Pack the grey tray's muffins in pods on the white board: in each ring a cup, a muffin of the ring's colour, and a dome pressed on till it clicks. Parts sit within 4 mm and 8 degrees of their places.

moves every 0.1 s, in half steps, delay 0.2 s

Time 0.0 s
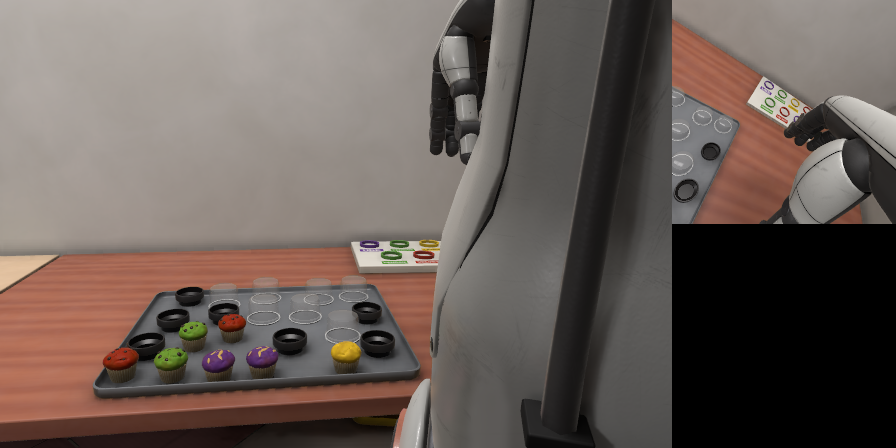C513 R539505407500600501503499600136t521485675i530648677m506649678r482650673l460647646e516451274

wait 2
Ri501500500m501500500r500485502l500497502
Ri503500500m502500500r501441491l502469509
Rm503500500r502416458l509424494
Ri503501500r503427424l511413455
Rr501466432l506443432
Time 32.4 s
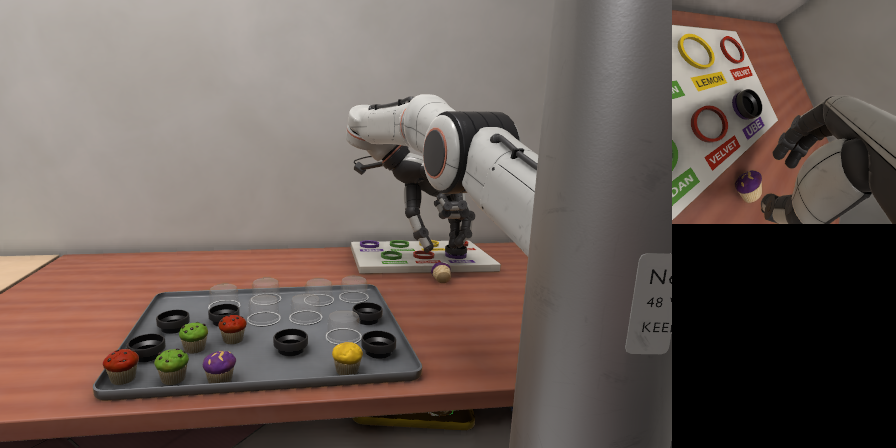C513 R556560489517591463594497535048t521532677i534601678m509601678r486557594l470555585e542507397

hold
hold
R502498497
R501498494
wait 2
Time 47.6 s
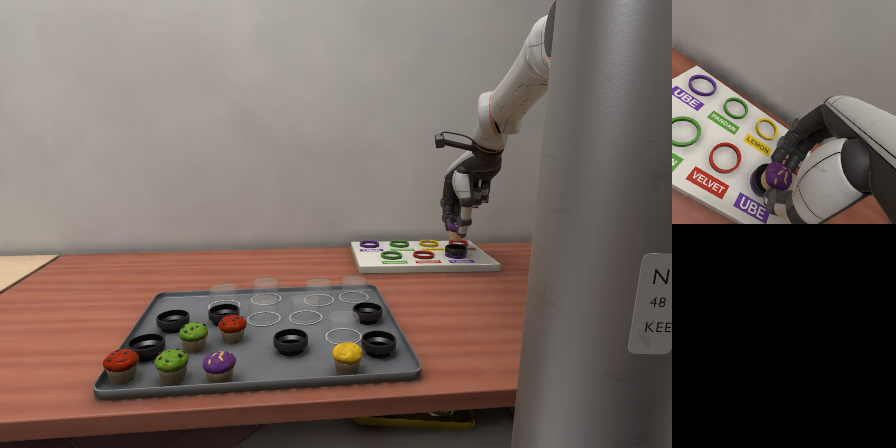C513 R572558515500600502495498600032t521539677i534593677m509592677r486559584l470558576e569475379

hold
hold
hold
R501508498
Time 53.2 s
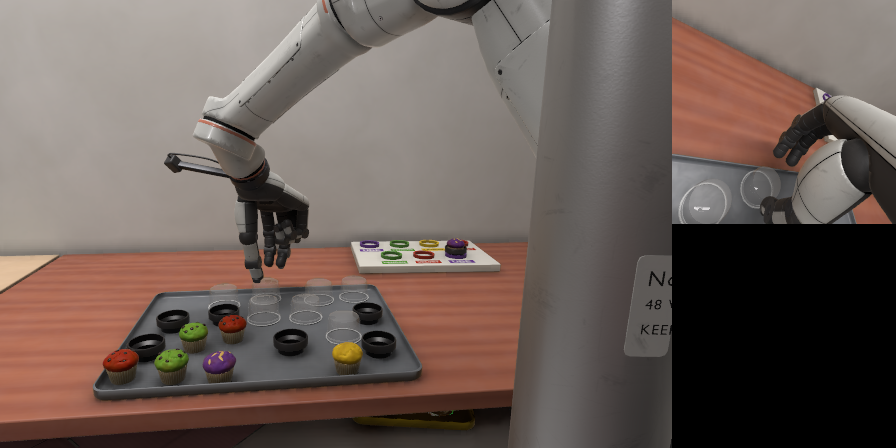C513 R466564456502600504530496595054t521529677i534604678m509604678r486557594l470556585e528464351

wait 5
R503498499
hold
hold
hold
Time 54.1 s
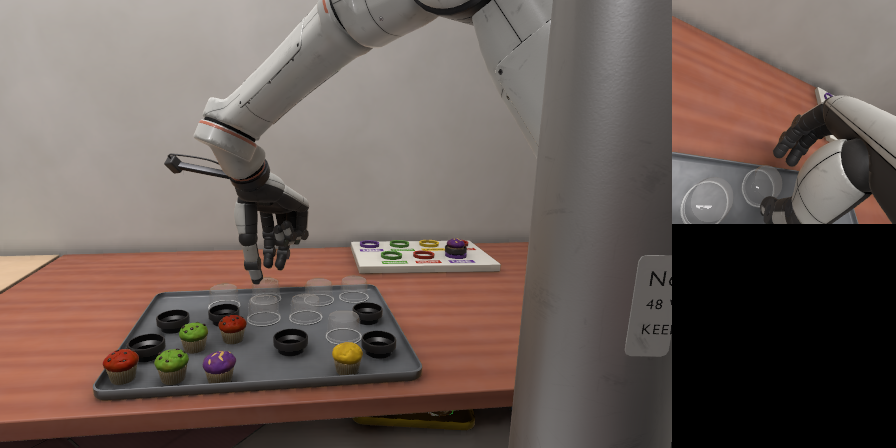C513 R466563456501600503529496595054t521529677i534604678m509604678r486557594l470556585e528464351

R503506499
R503518499
R503528499
R501530498
R501526498
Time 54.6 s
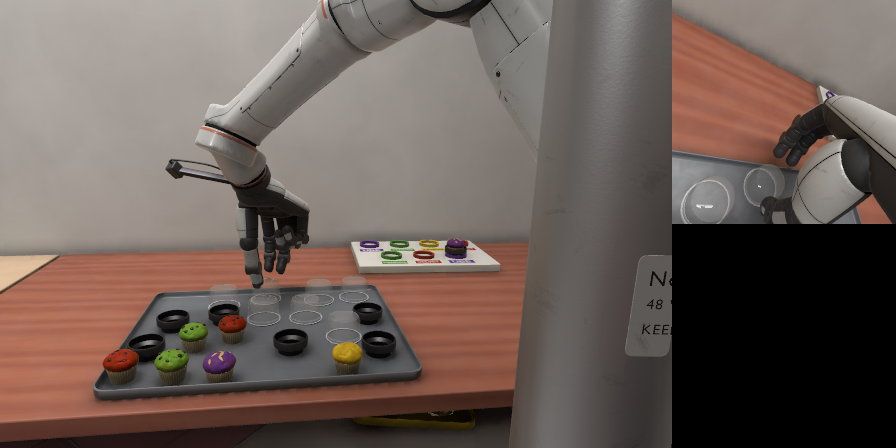C513 R466567456501600503529496595054t521529677i534604678m509604678r486557594l470556585e527465352

R502518497
hold
hold
hold
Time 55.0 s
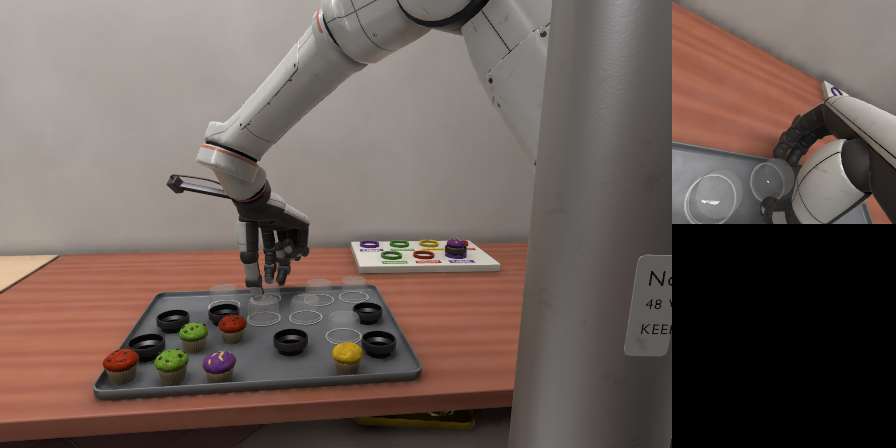C513 R466572456501600503530496595054t521529677i534604678m509604678r486557594l470556585e526466353

Rt500505500i500495500m500495500
hold
Rt500505500m500495500
R503498499t500499500i499500500m500495500
Rm500495500
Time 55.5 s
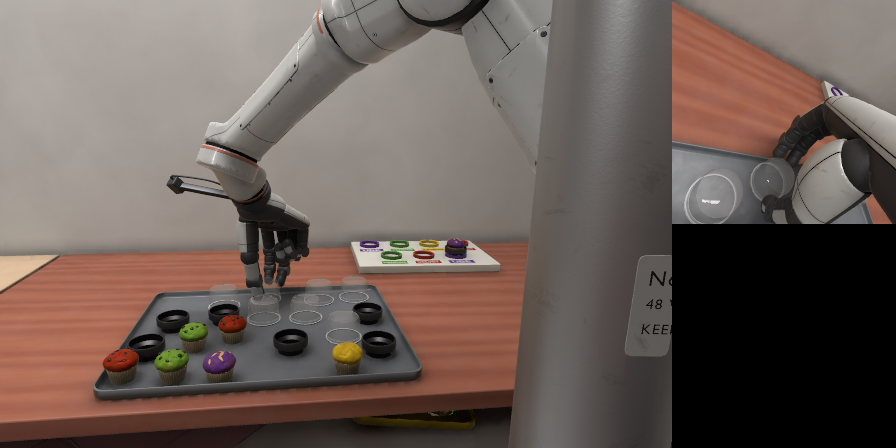C513 R466572456501600503529496595047t521532677i534600678m509600678r486557594l470556585e526466353

Rt500503500i499498500m500499500
R501498498t501509498i500496499m500500499r500501497l500500497
Rr500500496l501500496
R501490498t501508499m500498499r500500496
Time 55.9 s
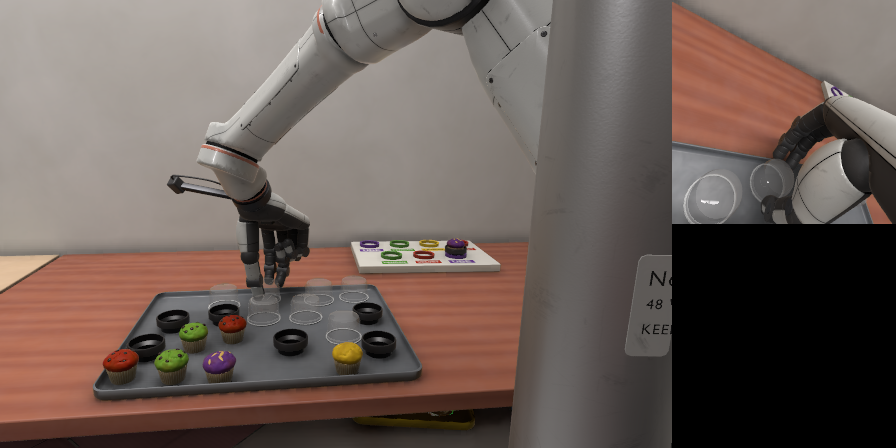C513 R466572456501600503529496595046t521532677i533600678m509598678r486557593l470556584e526466353

R501474498i499496499m500497499r500500496l501501496
R504448500t500505500i499496500r500500496
R508422502t500505499r500500496l501501497
R528418512500498500500r500501496l500501497
